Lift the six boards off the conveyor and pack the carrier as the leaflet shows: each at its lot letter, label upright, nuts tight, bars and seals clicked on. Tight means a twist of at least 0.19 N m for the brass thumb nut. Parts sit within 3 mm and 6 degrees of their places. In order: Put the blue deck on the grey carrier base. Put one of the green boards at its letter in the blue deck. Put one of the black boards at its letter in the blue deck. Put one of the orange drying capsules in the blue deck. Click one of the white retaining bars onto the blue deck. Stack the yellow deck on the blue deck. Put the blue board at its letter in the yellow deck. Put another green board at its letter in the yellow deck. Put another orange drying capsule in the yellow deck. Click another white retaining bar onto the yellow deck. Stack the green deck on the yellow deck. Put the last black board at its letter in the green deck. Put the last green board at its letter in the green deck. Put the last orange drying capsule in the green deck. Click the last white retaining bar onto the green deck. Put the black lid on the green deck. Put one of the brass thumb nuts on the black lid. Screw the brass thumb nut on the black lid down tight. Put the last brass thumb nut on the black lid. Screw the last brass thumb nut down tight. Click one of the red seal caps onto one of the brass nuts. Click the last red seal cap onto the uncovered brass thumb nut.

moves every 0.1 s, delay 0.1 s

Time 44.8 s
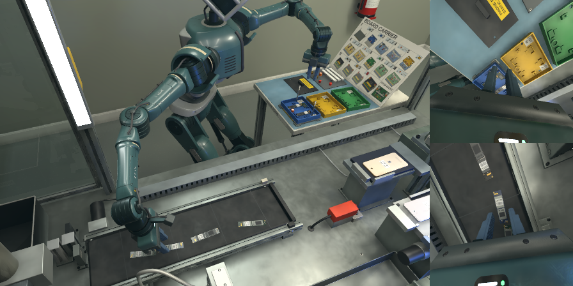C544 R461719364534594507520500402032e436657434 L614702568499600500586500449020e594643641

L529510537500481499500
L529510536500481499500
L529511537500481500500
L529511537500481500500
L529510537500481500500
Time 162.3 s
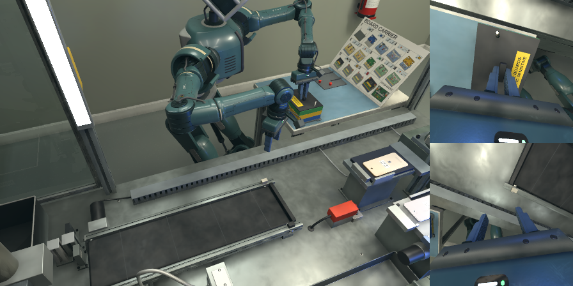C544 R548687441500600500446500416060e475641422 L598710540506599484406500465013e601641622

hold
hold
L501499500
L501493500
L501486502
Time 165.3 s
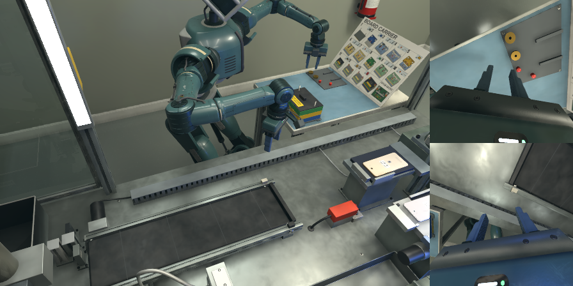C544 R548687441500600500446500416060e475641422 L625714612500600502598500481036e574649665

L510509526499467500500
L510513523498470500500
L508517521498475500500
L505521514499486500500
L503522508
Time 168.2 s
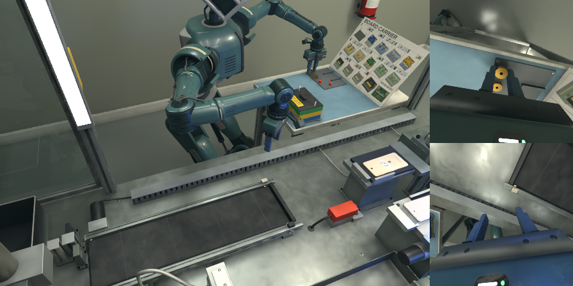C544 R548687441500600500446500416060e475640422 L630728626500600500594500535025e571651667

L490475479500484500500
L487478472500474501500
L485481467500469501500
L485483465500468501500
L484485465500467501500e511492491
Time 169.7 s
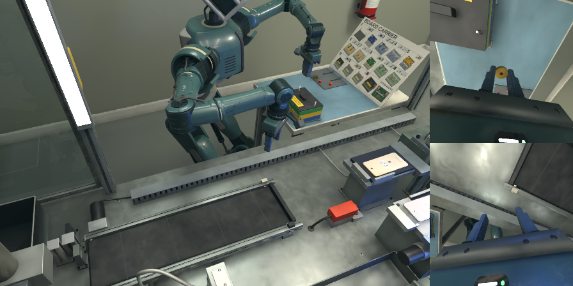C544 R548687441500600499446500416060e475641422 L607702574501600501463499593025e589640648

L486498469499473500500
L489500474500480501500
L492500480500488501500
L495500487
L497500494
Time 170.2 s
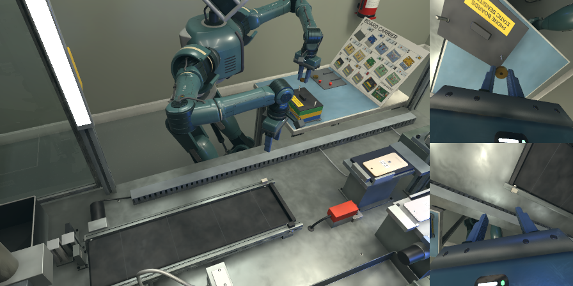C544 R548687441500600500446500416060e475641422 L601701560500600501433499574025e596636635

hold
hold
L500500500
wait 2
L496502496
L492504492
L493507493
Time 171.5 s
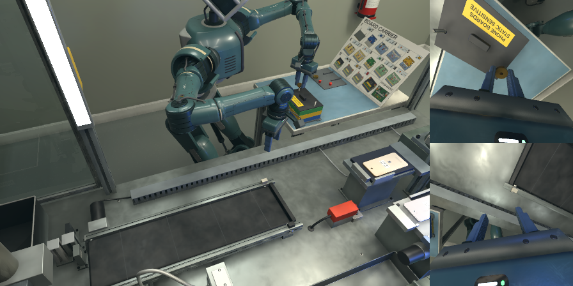C544 R548687441500600500446500416060e475641422 L598706557500600500433500574025e598638631

L500509499
L500508499
L500505499
hold
L500500499
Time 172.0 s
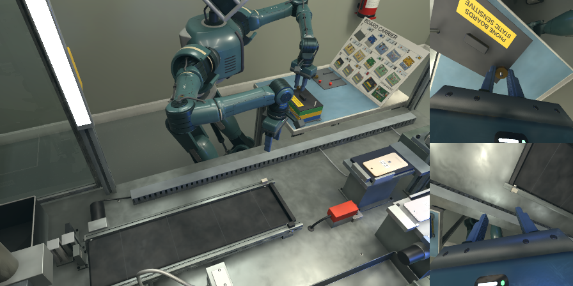C544 R548687441500600499446500416060e475641422 L598710557500600501433499574025e598640630

hold
L500500499499503500500
L500500499500521500500e500498500
L500500499500542500500
L500500499499552500500
L500500499500554500500e500499501
L500500499500555500500
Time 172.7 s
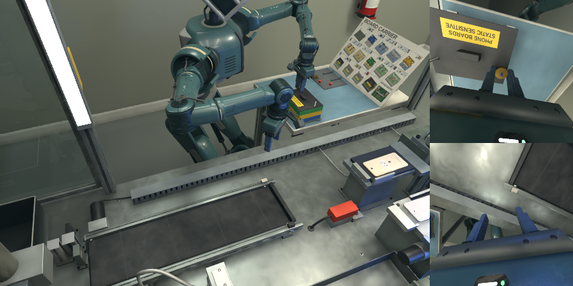C544 R548687441500600500446500416060e475641422 L598710557500600501476499597025e598640631

L500500499500554500500
L500500499500554500500
L500500499500555500500e500499501
L500500499500555500500
L500500499500554500500
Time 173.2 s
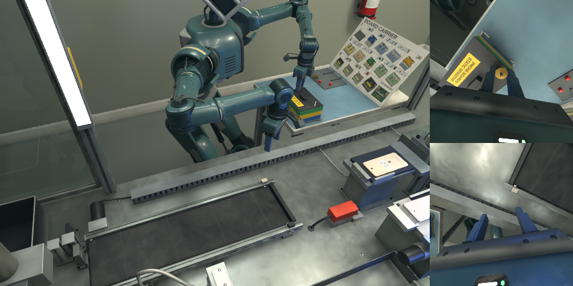C544 R548687441500600500446500416060e475641422 L598710557500600501561499580025e598640630

L500500499500554500500
L500500499500554500500e500499501
L500500499500553500500
L500500499500554500500
L500500499499555500500e500502500
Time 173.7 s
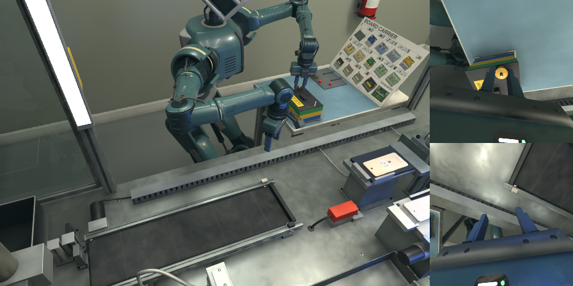C544 R548687441500600500446500416060e475641422 L598710557500600501599500484025e598641630

L500500499499554500500
L500500499500554500500
L500500499500554500500e500499501
L500500499499553500500
L500500499500554500500
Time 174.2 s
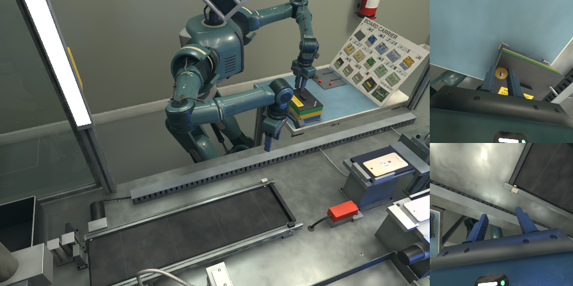C544 R548687441500600499446500416060e475641422 L598710557500600501540501408025e598641631

L500500499500554500500
L500500499499554500500e500501500
L500500499499554500500
L500500499499555500500
L500500499500554500500e500501499
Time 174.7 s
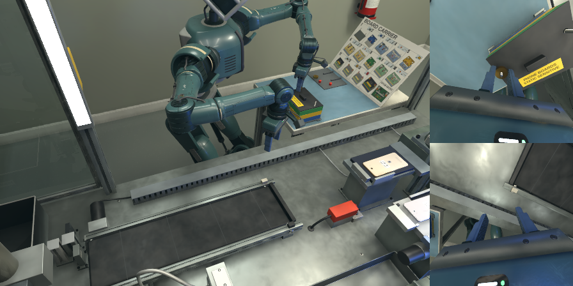C544 R548687441500600499446500416060e475640422 L598710557500600501445501416025e599642631

L500500499500550500510
L500500499499533500507
hold
hold
L500500500500496500500
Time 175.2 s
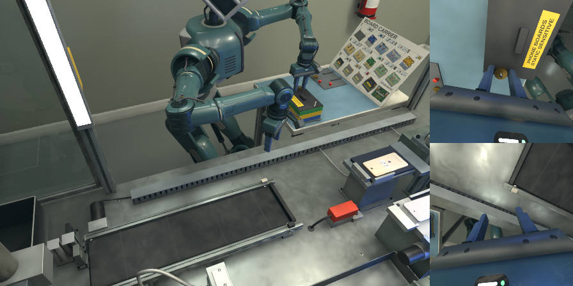C544 R548687441500600500446500416060e475641422 L598710557500600500405500470032e598643631

L500500500500477500500e500497499
L500500500500456500500
L500500500500445501500
L500500500500444501500e500499498
L501500501500443500500
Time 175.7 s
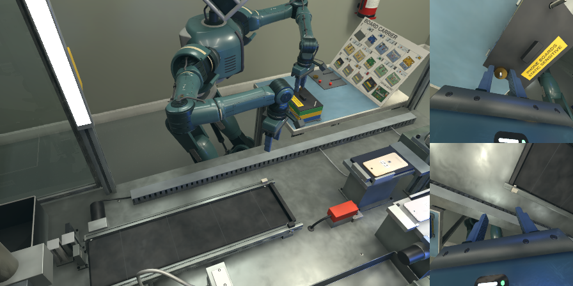C544 R548687441500600500446500416060e475640422 L597710557500600500434500425032e598643631

L500500500500443500500
L500500500500443500500e500498499
L500500500500443500500
L500500500500443500500
L500500500500443501500e500498499
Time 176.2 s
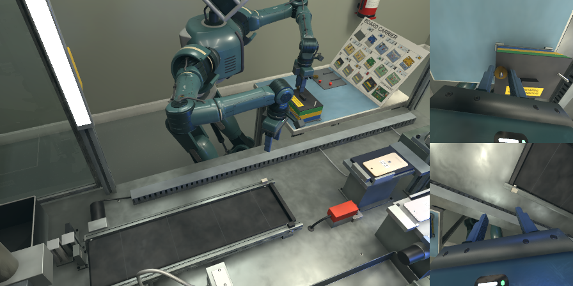C544 R548687441500600500446500416060e475641422 L598710557500600500531500405032e598642631

L500500500500444501500
L500500500500443500500
L500500500500443500500e500498499
L500500500500443500500
L500500500500443500500
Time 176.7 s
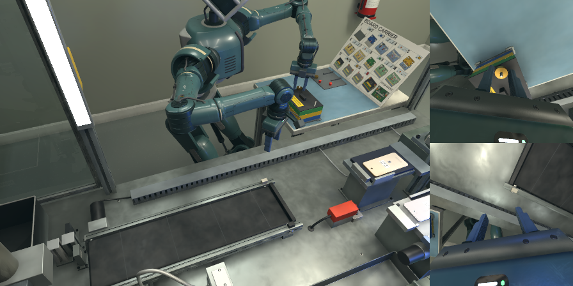C544 R548687441500600500446500416060e475641422 L598710557500600500598500478032e598641631

L500500500500443501500e500498499
L500500500500442501500
L500500500500442500500
L500500500500443500500
L500500500500444500500e500498499
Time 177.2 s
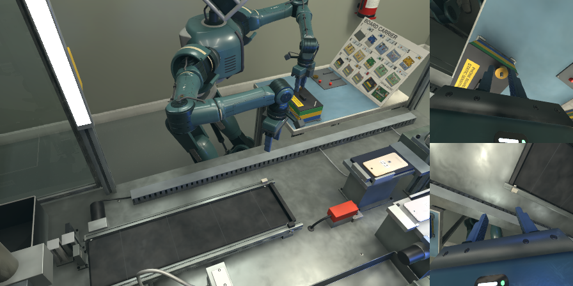C544 R548687441500600500446500416060e475640422 L598710557500600501567500574032e598640630

L500500500500443500500
L500500500500443500500e499495501
L500500500500444500500
L500500500500443500500
L500500500500443500500
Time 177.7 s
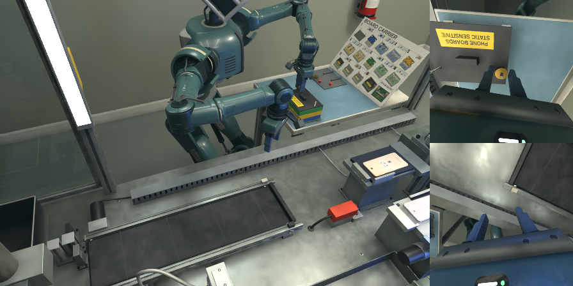C544 R548687441500600500446500416060e475641422 L598710557500600501471499596032e598639630

L500500500500446500500e500497501
L500500500500466500500
L500500500500487500500
hold
L500500500499500500489
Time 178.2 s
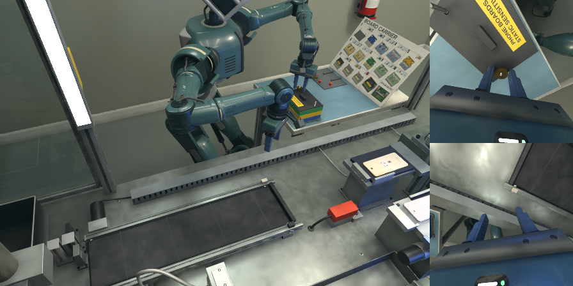C544 R548687441500600500446500416060e475641422 L598710557500600501415499553032e598639630

hold
hold
hold
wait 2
L500500500500523500500
L500500500500547500500
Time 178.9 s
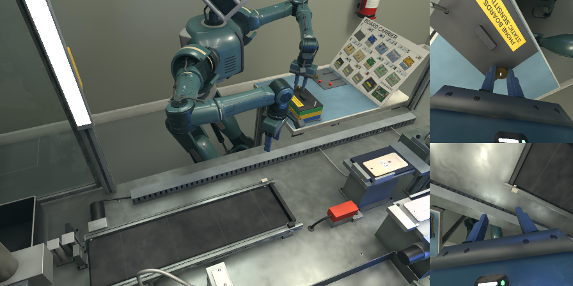C544 R548687441500600500446500416060e475641422 L598710557500600500415500553024e598639630

L500500500500556500500e500499500
L501500500500557499500
L501500500500558499500
L501500499500557500500
L501500499500556500500e500499500
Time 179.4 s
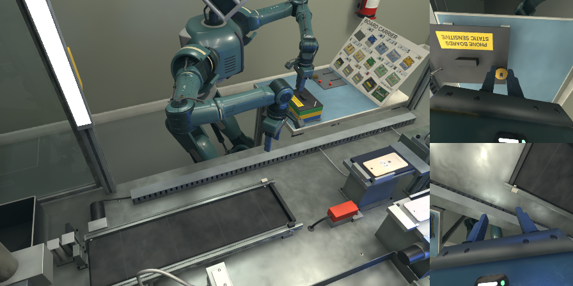C544 R548687441500600500446500416060e475641422 L597710557500600500494500600024e598640631

L500500499500557500500
L500500499500557499500
L500500499500558499500
L500500499499557500500e500500500
L500500499500557500500
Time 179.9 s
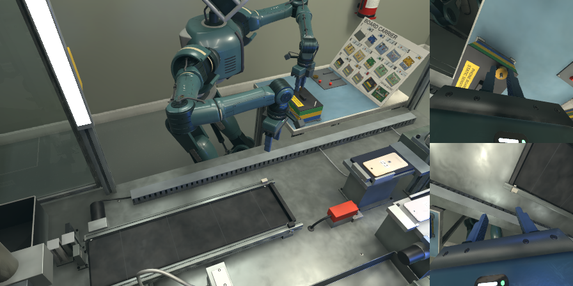C544 R548687441500600499446500416060e475641422 L598710557500600501583499556024e598641631

L500500499500557500500
L500500499500557500500e500500501
L500500499499558500500
L500500499500557500500
L500500499500557500500e500500500
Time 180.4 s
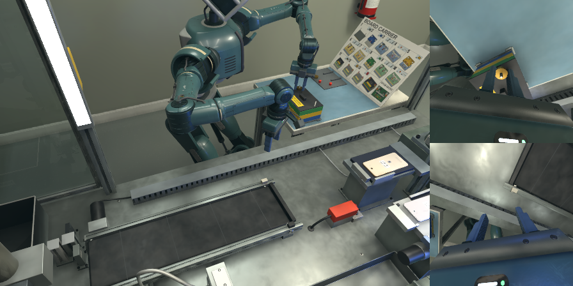C544 R548687441500600500446500416060e475641422 L598710557500600501590500456024e598641631

L499500499500558500500
L499500499500557500500
L499500499499556500500e500501500
L499500499499557500500
L499500499500558500500
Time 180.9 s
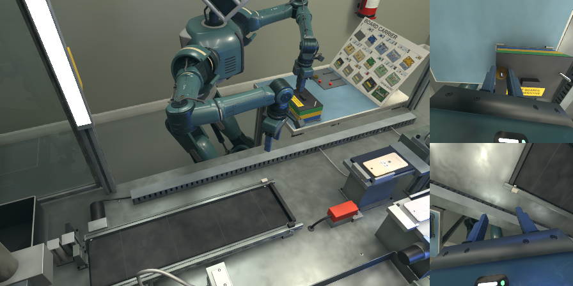C544 R548687441500600499446500416060e475641422 L598710557500600501508501400024e598642631

L499500499500558500500e500499501
L499500499500556500500
L499500500500557500500
L499500500500554500508
L500500500500535500500
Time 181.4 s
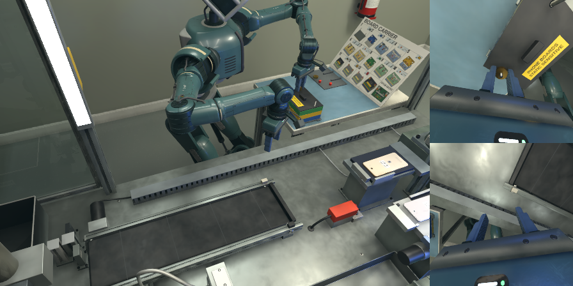C544 R548687441500600500446500416060e475641422 L598710557500600501418501442024e598642631

L500500500
hold
L500500500500496500500
L500500500500477500500e500496500
L500500500500456500500
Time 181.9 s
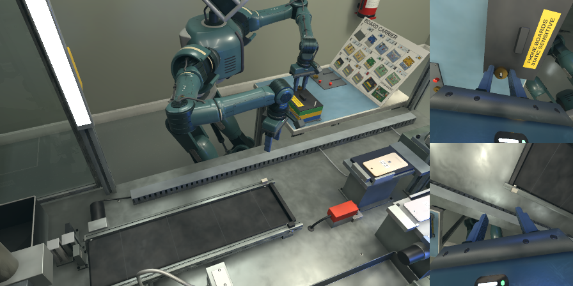C544 R548687441500600500446500416060e475641422 L598710557500600501405500468032e598643631

L500500500500445500500
L500500500500443501500e500500499
L500500500500443500500
L500500500500443500500e500498499
L500500500500442500500
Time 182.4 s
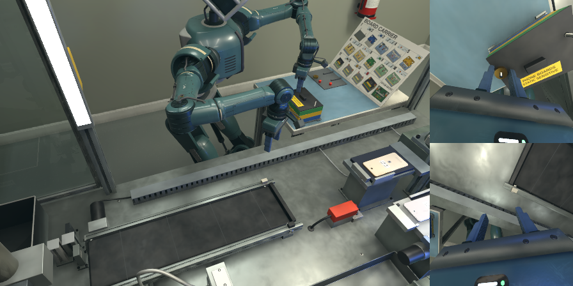C544 R548687441500600500446500416060e475640422 L598710557500600501468501405032e598642631

L500500500500443500500
L500500500500444500500e500498499
L500500500500444500500
L500500500500443500500
L500500500500443500500e500498499
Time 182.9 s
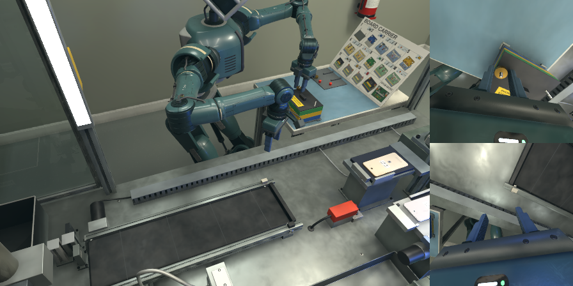C544 R548687441500600500446500416060e475640422 L598710557500600501566500425032e598641631

L500500500500444500500
L500500500500444500500
L500500500500443500500e500499500
L500500500500442500500
L500500500500443500500e500498500
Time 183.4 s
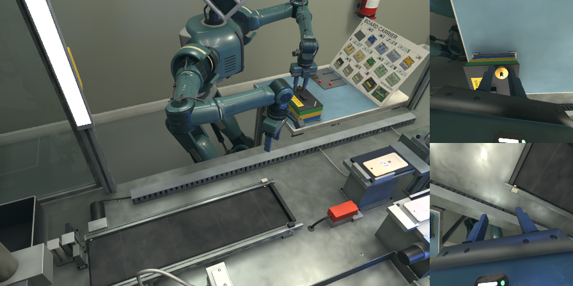C544 R548687441500600500446500416060e475640422 L598710557500600501598500519032e598641630

L500500500499444500500
L500500500499443500500e499497500
L500500500500443501500
L500500500500442501500
L500500500500444500500e500498500
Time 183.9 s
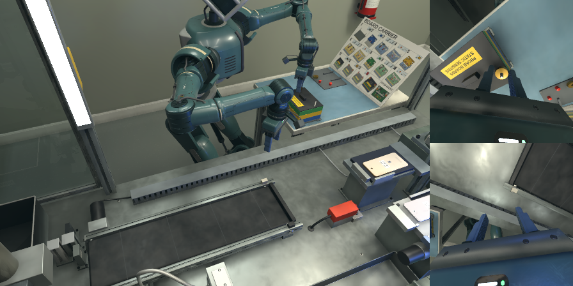C544 R548687441500600500446500416060e475641422 L598710557500600501533499594032e598640630

L500500500500444500500
L500500500500443500500
L500500500500444500500e500499499
L500500500500447500500
L500500500500466500500
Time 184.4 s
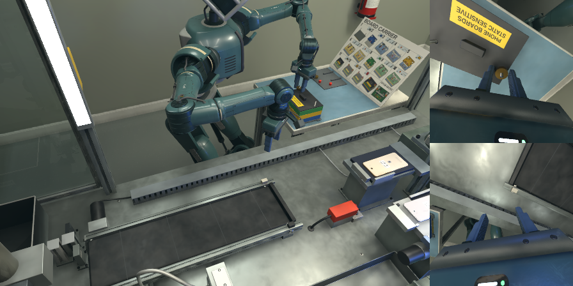C544 R548687441500600500446500416060e475640422 L598710557500600501436499577032e598640630

L500500500500487500500
hold
L500500500500500500489
hold
hold
